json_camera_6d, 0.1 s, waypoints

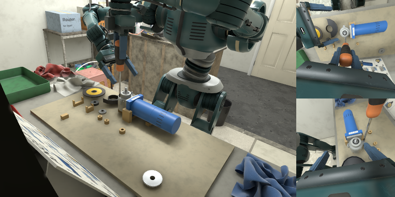R -92 -86 786, 56 82 -9, -61 33 -72, 110. L -91 -147 654, -7 88 47, 52 44 -73, 29. Base. Camera 438, 7 -88 -47
{"right": {"position": [-0.092, -0.086, 0.786], "rotation": [0.559, -0.456, -0.692, -0.613, 0.335, -0.716], "gripper": 0.110}, "left": {"position": [-0.091, -0.147, 0.654], "rotation": [0.852, -0.191, 0.487, 0.518, 0.439, -0.734], "gripper": 0.029}, "base": [0.000, 0.000, 0.000]}

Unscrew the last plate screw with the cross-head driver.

{"right": {"position": [-0.092, -0.086, 0.786], "rotation": [0.562, -0.446, -0.696, -0.614, 0.338, -0.713], "gripper": 0.110}, "left": {"position": [-0.091, -0.143, 0.656], "rotation": [0.848, -0.198, 0.492, 0.526, 0.435, -0.731], "gripper": 0.000}, "base": [0.000, 0.000, 0.000]}
